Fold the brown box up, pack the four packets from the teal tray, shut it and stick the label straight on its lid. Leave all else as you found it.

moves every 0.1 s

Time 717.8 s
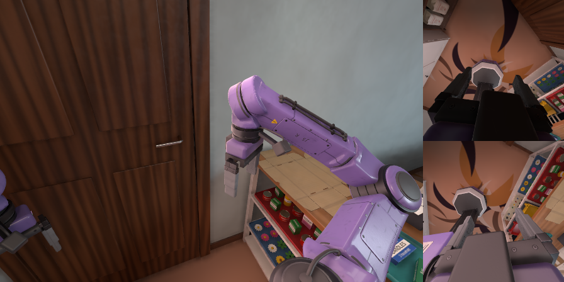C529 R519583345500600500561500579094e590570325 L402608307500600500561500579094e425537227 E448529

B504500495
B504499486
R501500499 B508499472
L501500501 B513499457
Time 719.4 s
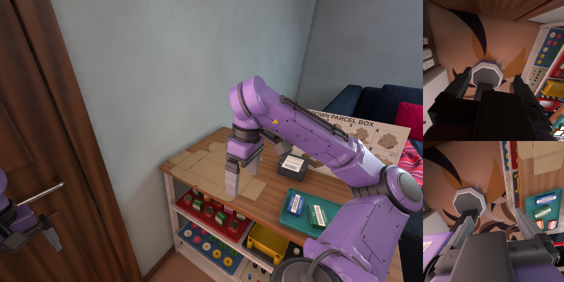C529 R520583345500600500561500579094e589571324 L402608307500600500561500579094e425537228 E448529

L499500498 B505499483
R499499499
L499499498
R499499499 L500499498
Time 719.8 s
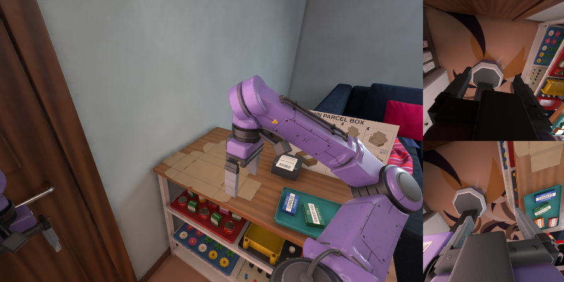C529 R519583345500600500561500579094e589571325 L402608307500600500561500579094e425537228 E448529

hold
hold
hold
hold
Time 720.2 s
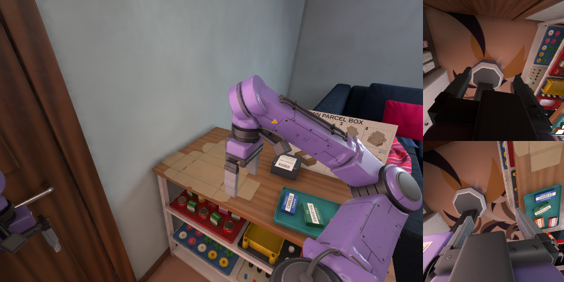C529 R519583345500600500561500579094e589571325 L402608307500600500561500579094e425537228 E448529

hold
hold
B500500498
B502500490
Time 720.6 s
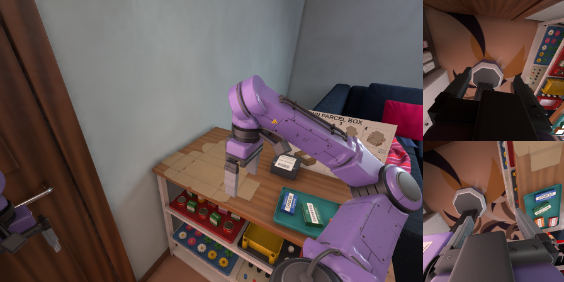C529 R519583345500600500561500579094e589571325 L402608307500600500561500579094e425537228 E448529

B505500476
R501500500 L501500501 B508500460
B511500447
B513499436
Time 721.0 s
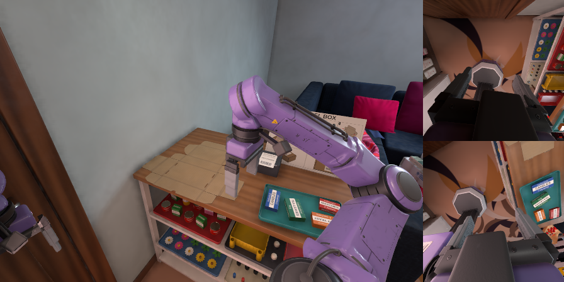C529 R520583345500600500561500579094e587571326 L402608307500600500561500579094e425537226 E448529

R501500500 L501500501 B514499429
R501500500 B515499425
B515499425
B514499427
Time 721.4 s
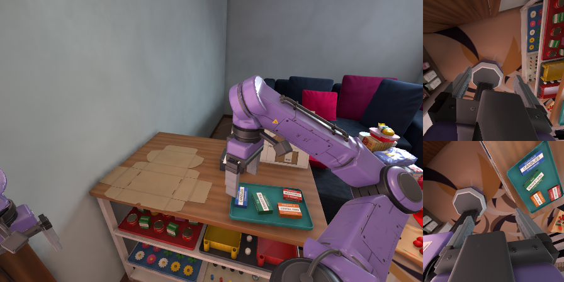C529 R520583345500600500561500579094e587571326 L402608307500600500561500579094e425537225 E448529

L500500500 B513499433
B511499442
B508499455
L499500499 B505500471
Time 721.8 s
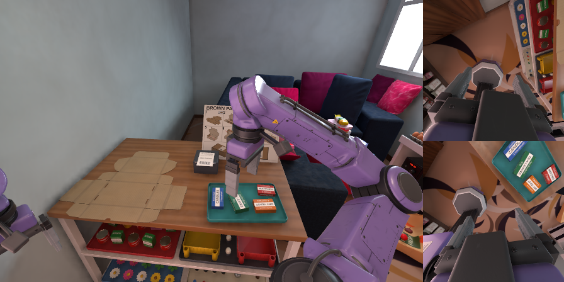C529 R520583345500600500561500579094e589571325 L402608307500600500561500579094e425537227 E448529

R499499499 L499499498 B502500485
B503500489
R498499499 L498500498 B507500481
L500500500 B513499468
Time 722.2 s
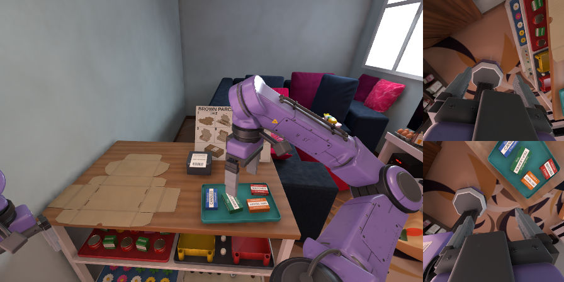C528 R520583346500600500561500579094e589571326 L402608307500600500561500579094e425537229 E448529

R500501502 B519499457
B525499448
R501501501 B529498440
B532498432
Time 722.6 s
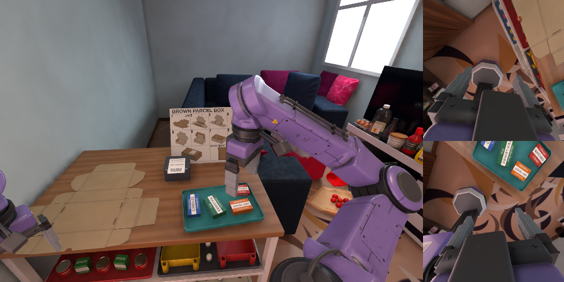C529 R520583345500600500561500579094e589571325 L402608307500600500561500579094e425537228 E448529

L500500501 B535498426
R501500500 L501500501 B537498422
B538497418
B537497418
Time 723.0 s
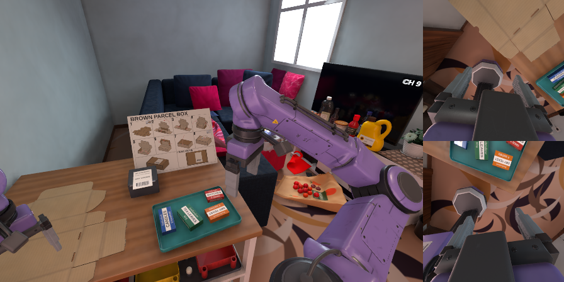C529 R520583345500600500561500579094e588571326 L402608307500600500561500579094e427537224 E448529

B536497422
B533498428
B530498434
B526498443
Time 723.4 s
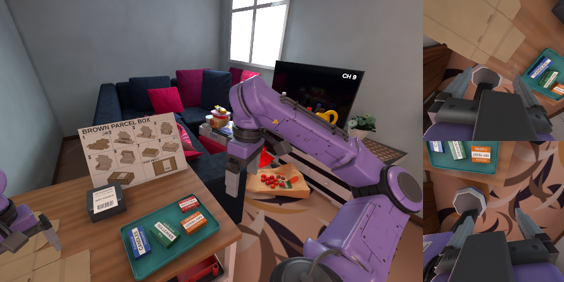C529 R520583345500600500561500579094e588571325 L402608307500600500561500579094e426537225 E448529

B521499452
B516499465
R500499499 L500499498 B510499477
hold
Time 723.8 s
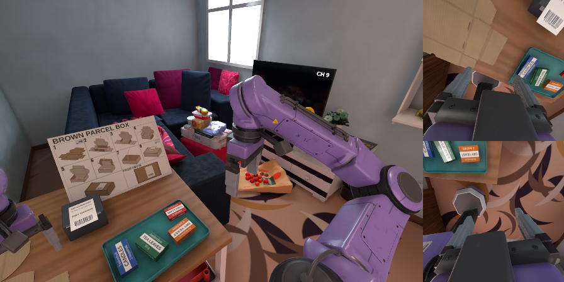C529 R520583345500600500561500579094e589570324 L402608307500600500561500579094e425537227 E448529

R499499499 L499499497
hold
R499500499
hold
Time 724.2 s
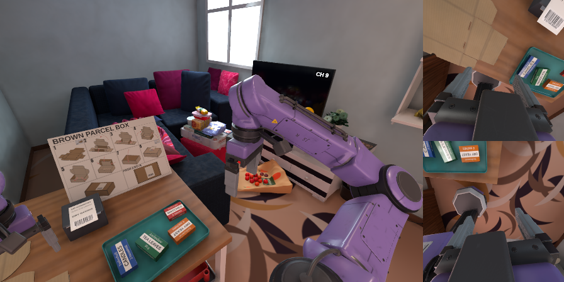C529 R519583345500600500561500579094e589570325 L402608307500600500561500579094e425537228 E448529

hold
hold
hold
hold
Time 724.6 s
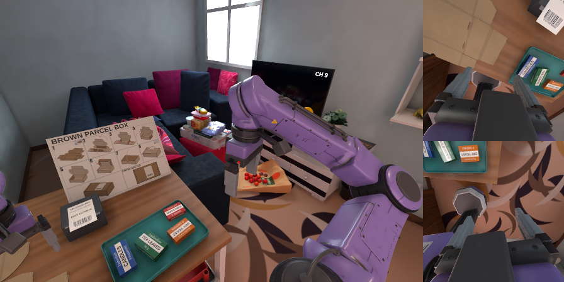C529 R519583345500600500561500579094e589571325 L402608307500600500561500579094e425537228 E448529

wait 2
B500500500 E508503
E530512
E564525
E599539
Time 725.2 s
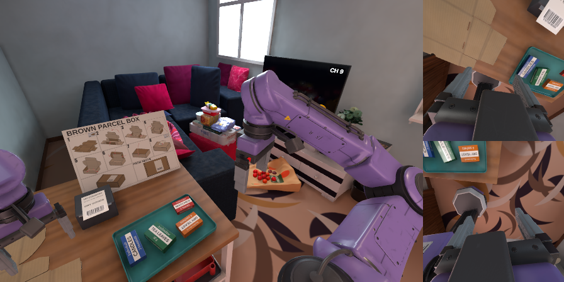C531 R530583343500600500568500574094e597570317 L409607316500600500568500573094e425536235 E453531

E626549
E637553
E632551
E610543
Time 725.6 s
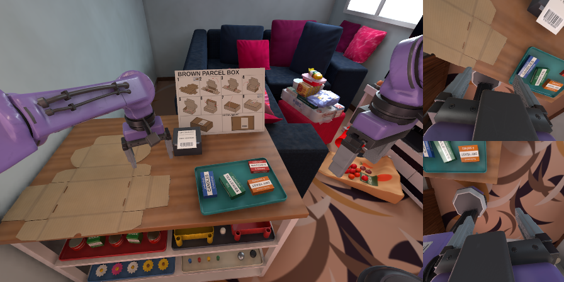C541 R577579320500600500593500537094e626566267 L456604348500600500593500537094e436532268 E479541

E575529
hold
hold
hold
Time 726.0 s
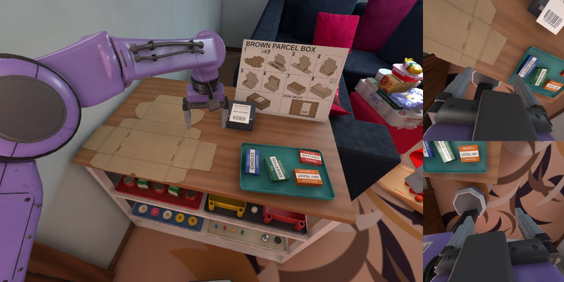C548 R602576293500600500600500505094e632563226 L496601357500600500600500505094e451530288 E497548

hold
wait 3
L499500501
L495502503501502499500
L489505508503504498500
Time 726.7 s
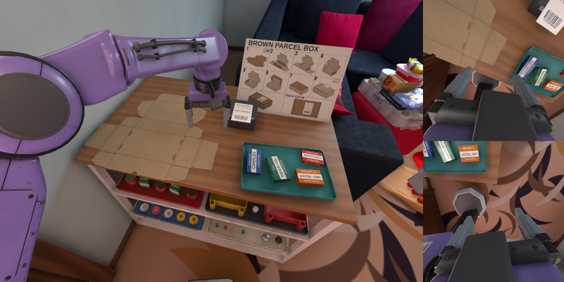C548 R602576292500600500600500505094e632563226 L497601357500600500600500504094e451530288 E498548

L480509513505507496500e487495499
L471512519508509495500e483494498
L462515523510512494500e479492496
L453518526513515495500e473492496
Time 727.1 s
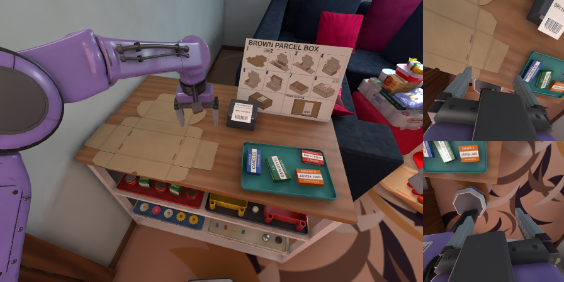C548 R602576292500600500600500505094e632563226 L488605363506600508600494494094e446528288 E498548

L445520527516517496500e469491495
L438522526518519497500e466492493
L432522522520519499500e464492492
L428523518521520502500e463493490
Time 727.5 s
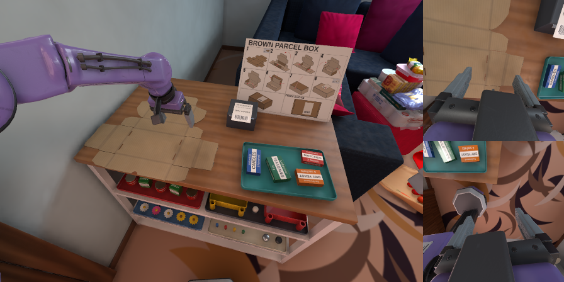C548 R602576292500600500600500505094e632563226 L468613372514596525595494471094e434526286 E498548

L428521512522519505500e463494488
L430521506522518507500e465496488
L435520500521516509500e468497487
L442518495519514510500e471498488
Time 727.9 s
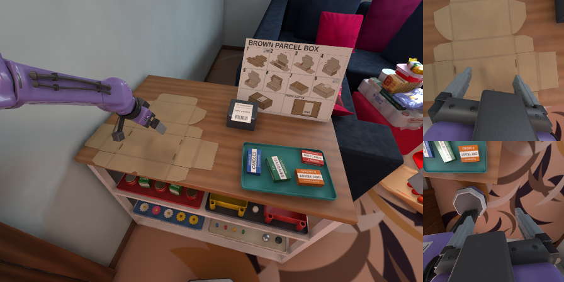C548 R602576292500600500600500505094e632563226 L446619375516589544588508453094e421524282 E498548

L450516492516511510500e475499489
L459512491513509509500e480500490
L469510491510506508500e485500492
L479507493507504506500e491500495
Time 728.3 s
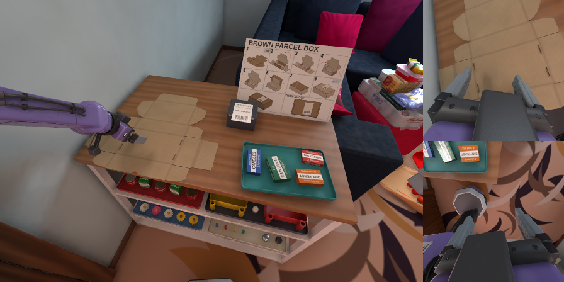C548 R602576292500600500600500505094e632563226 L428625372513580559578529444094e413524278 E498548

hold
L496501498
hold
hold
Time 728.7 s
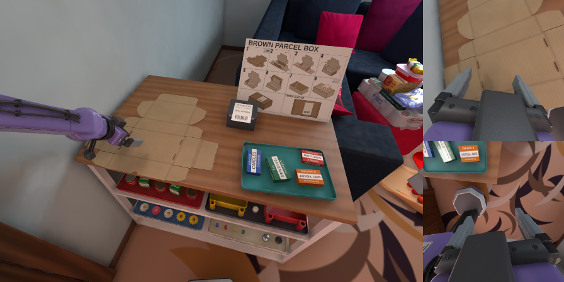C548 R602576292500600500600500505094e632563226 L425626371512578561576533444094e412524278 E498548

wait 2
R499501501
R498502505500500501500
R496505510500501503500
R493508517500501504500
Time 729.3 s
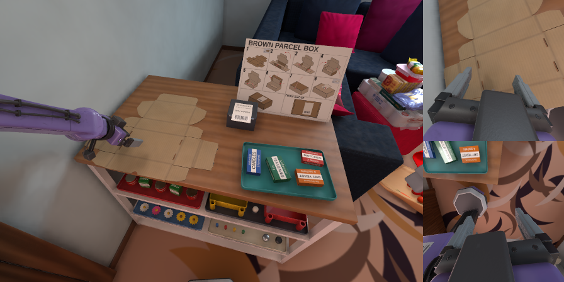C548 R602577293499600500600501505094e632564227 L425626371511578561576533444094e412524278 E498548

R489512523499501505500
R484514529499501506500
R479517535499501507500
R472519540499502507500
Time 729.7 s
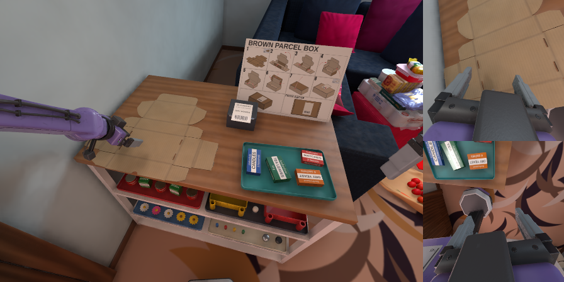C548 R597582303492600499600508503094e634568238 L425626371511578561576533444094e412524278 E498548

R465522545499502506500
R457524549498501505500
R448526551e486513563 Le501500500
R439528551499500502500e480510566
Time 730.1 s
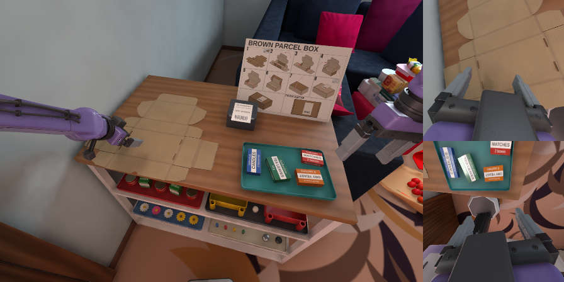C548 R583590319485599496599515501094e631574258 L425626371511578561576533444094e412524278 E498548

R431528550501500500500e474505566
R425530548502500498500e466503566 Le500499500
R419531545504499496500e459500565 L500500500500501500500
R415532541507498494500e452496561 Le498500499
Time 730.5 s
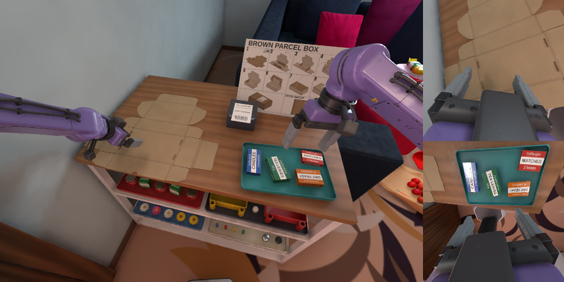C548 R558601336488599496599512502094e620575281 L425626371511578561576533444094e413524278 E498548

R413531536510496492500e446492556
R413531531513495491500e442489550
R416530526515494490500e439486543
R419528522517493490500e437485536
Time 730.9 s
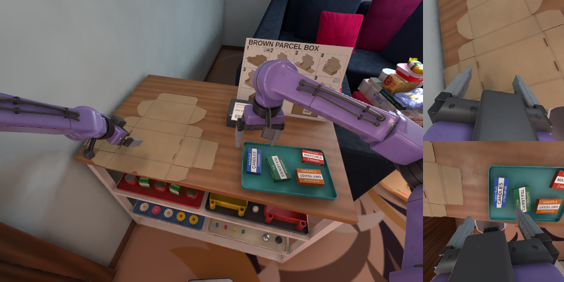C548 R529611347499600507600501508094e600571300 L425625371512578561576533443094e412524277 E498548

R424526519519492490500e436485529
R429523516521491491500e437485522
R435520514522490492500e441484515
R441517511521489492500e446485509
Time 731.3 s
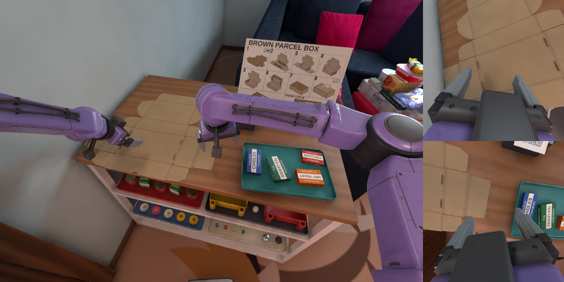C548 R506619352508596527598487515094e578566309 L425626371512578561576533443094e412524278 E498548

R447514509520488493500e449487505 L500500500
R453510507518488494500e454489502
R460507506517489495500e462489499 L500500500
R467505504514491496500e467492498
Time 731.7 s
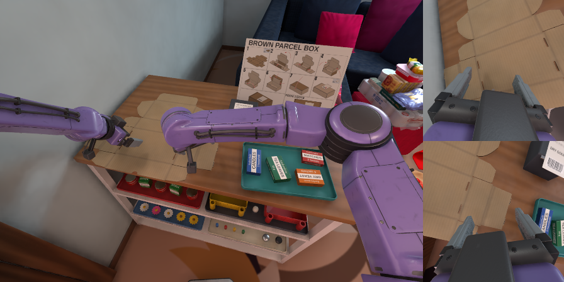C548 R486625356511585551593473525094e561562310 L425626371512578561576533443094e412524278 E498548

R475504503511492497500e475492497
R482502502508494498500
R490501502505496499500
hold
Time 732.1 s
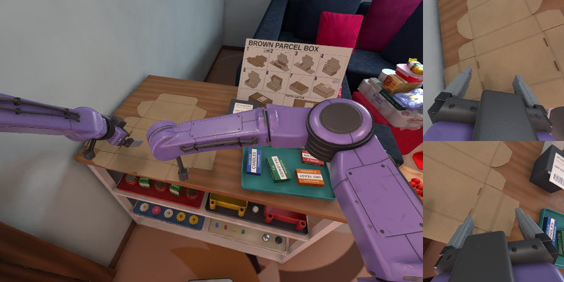C548 R479626357510579561590467528094e553560309 L425626371512578561576533443094e412524278 E498548

R499500500
hold
hold
R500508504500500500460 L501508504500500500460
R501517509500500500460 L501516509500500500460
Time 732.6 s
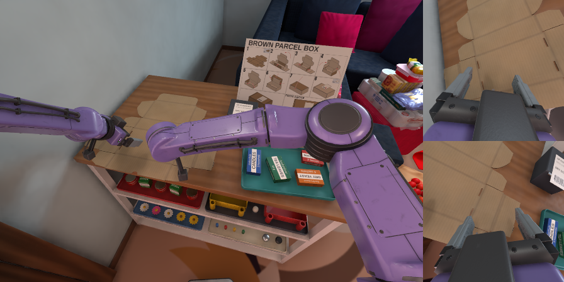C548 R478626357509578561590467529092e553560309 L425626371512578561576533443076e412525278 E498548

R502524513500500500460 L502524513500500500460
R503525514500500501460 L502525514500500501460
R503524513500500501460e499518503 L502525513500500501463
R502523512501500501478 L502523512
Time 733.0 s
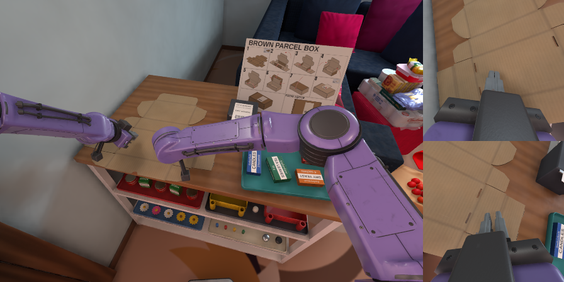C548 R479635361509578561590467529012e552565310 L426635376511579561575533443000e413531284 E498548

R502521508 L501521508
R500519504 L501519504
R500515501 L500515501
R500513499 L500512500
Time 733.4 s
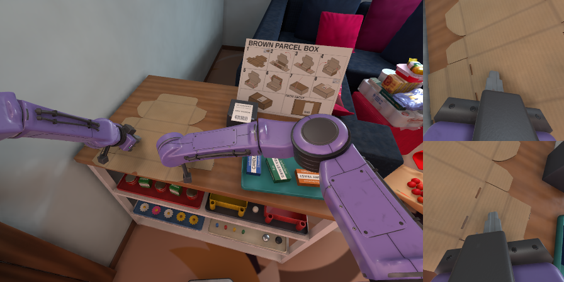C548 R480642364509578562590467528000e551569310 L426642378511579561575533443000e413536289 E498548

hold
L500506499
R500505500
hold
hold
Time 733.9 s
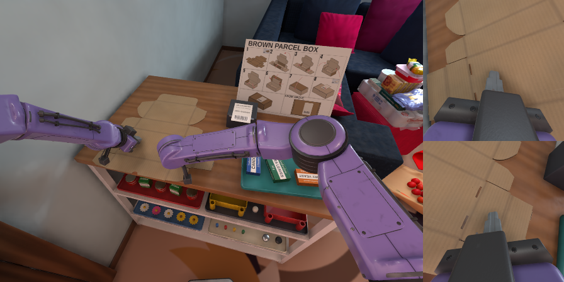C548 R479643364509577563590467528000e550570311 L426643379511578562575534444000e413537290 E498548

R503505493498501500500 L503505492
R507506486497501500500e509500501 L506506485498501500500
R510506478496502500500e511497501 L509506477496502500500
R512506474496502500500e512497501 L511506473
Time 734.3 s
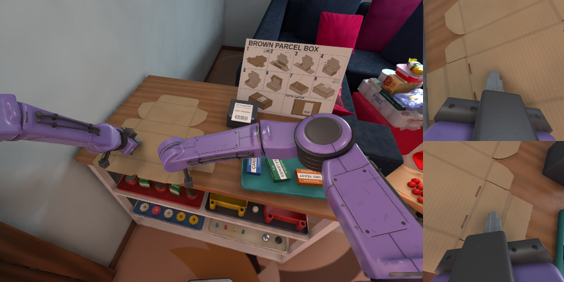C548 R481642360509578561591468527000e552569311 L428642374512578561575534443000e413535289 E498548

R513506473495503500500e510496501 L512506471495502501500
R513506472 L512507471495502501500
R514506472495502500500 L512507470495502501500
R514506471495502500500 L512506468495501500500
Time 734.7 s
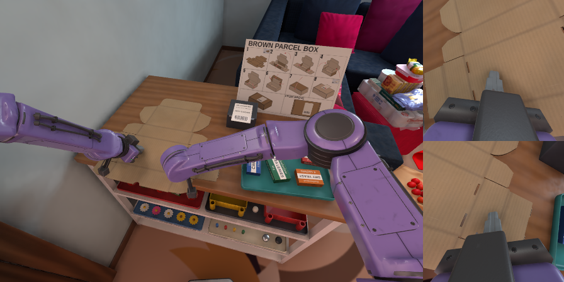C548 R485643351510580559592470526000e556566311 L432643365512581558573532440000e416531286 E498548

R514506471495503500500 L513506468496501500500
R514507471495503500500e509496500 L513506469495501500500e513489494
R513507472496503500500e510498500 L512507470496502501500
R513507473495502500500 L512506471496502501500
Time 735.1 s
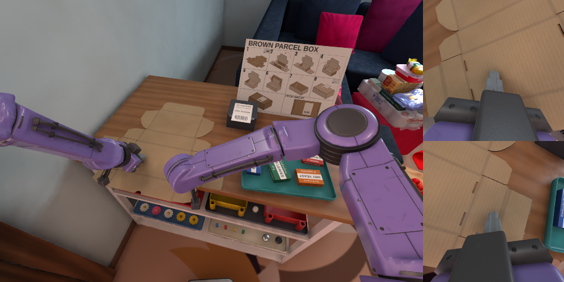C548 R489643343511582556593471524000e560564311 L436643356512582556573531439000e421526284 E498548

R513507475495502500500 L511507473495502501500
R511507478495502499500 L510506476
R508507484 L507507482
R505505491 L504505490
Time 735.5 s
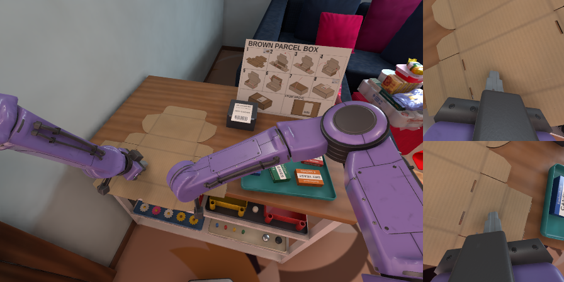C548 R492643335512584553593472523000e562562310 L439643348512584554572530437000e424523282 E498548

R503498495 L502498495
R502489498497500502512e509494498 L501492497497501499515
R503472501495497512500e538496496 L502490497498502496500
R503456504493494524514e566501491 L503492496498503493527
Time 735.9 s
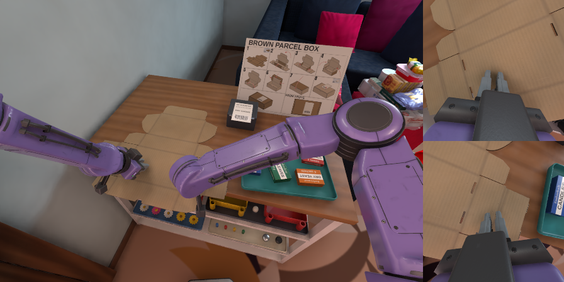C548 R493637334505586550595480526024e566559309 L440640347515585551571527435029e423521278 E498548

R507448511491492532500e587508483 L505496494498504491500
R511449520491491535511e587517475 L506499494498504491515
R516456531491490536500e582526468 L505500495498504491500
R520463539491490537512e568531466 L505500495498504490515
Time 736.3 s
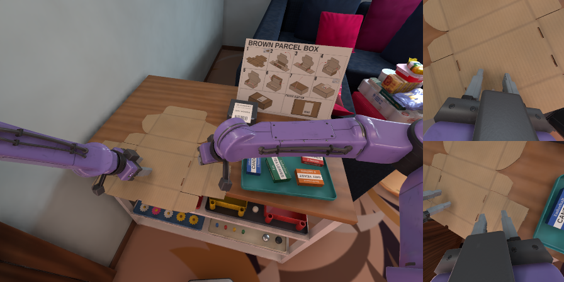C548 R497621341464585538591522536047e594564302 L441640345526584548571518431059e409524275 E498548

R523469544491491537500e555535467 L505499495498504490500
R524473547491491537512e540537472 L505499494499504490515
R525475549492491537500e523538481 L505499495499504491500
R526476550492491537511e510541489 L505500495499504490515
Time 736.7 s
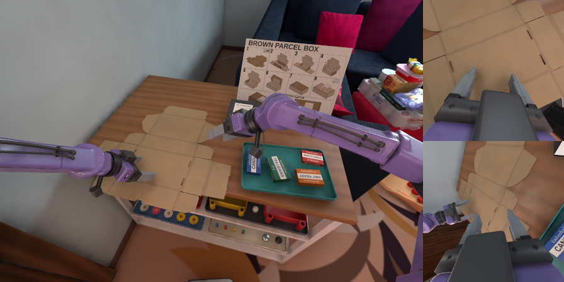C548 R505611357428565523568561540070e610576293 L443640343538580546569509428088e396531272 E498548

R526476550492492537500 L505500495498505490500
R524478547492492535500 L504500494498504491500
R517484533495494526500 L503499496499503494500
L501500498
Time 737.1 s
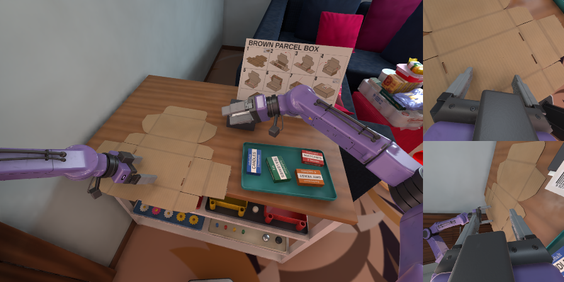C548 R512604371407536512538584538070e607588293 L445639341547577542566501425090e386538267 E498548

R502497504
hold
hold
L500500500
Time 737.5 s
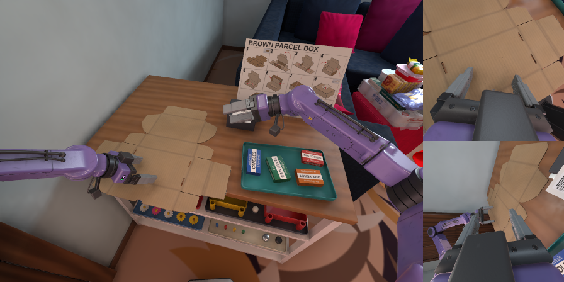C548 R512604372407534511536585538070e607590294 L444639341548577542566501425090e385539267 E498548

hold
L497502502
L492506505
L490510506
